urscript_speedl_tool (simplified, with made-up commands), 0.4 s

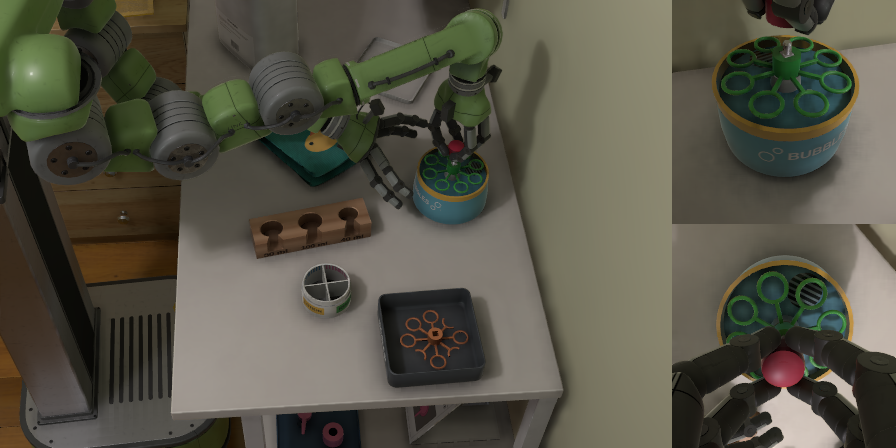R 219 1213 1141, 0 100 0, 73 0 -68, 2, tips 19 -9 146, 18 9 146, -18 9 147, -18 -10 146. L 147 1274 1157, 87 47 -18, -20 -1 -98, 126, tips 18 88 138, 18 -87 138, -18 -88 138, -18 88 138. Base. Camera 1350, 0 78 62, 100 -1 0

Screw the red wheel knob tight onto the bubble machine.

right: speedl(in_tool([-0.004, 0.000, 0.002, 0.00, 0.00, 0.00]), a=5)
right: rq_move(250)
right: set_thumb([0.000, 0.000, 0.000])
right: set_index([0.000, 0.000, 0.000])
right: set_middle([0.000, 0.000, 0.000])
right: set_ring([0.000, 0.000, 0.000])
left: speedl(in_tool([-0.001, 0.004, 0.002, 0.00, 0.00, 0.00]), a=5)
left: rq_move(0)
left: set_thumb([0.000, 0.000, 0.000])
left: set_index([0.000, 0.000, 0.000])
left: set_middle([0.000, 0.000, 0.000])
left: set_ring([0.000, 0.000, 0.000])
set_base([0.000, 0.000, 0.000])
